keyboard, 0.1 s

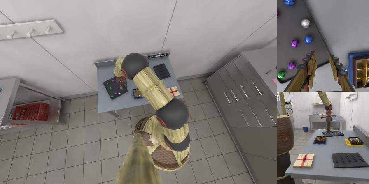R -154 930 414, 1 100 -1, 99 -1 12, 34. Base. Camera 999, 0 93 36, 100 0 0

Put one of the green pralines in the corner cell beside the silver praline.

> a25 w7
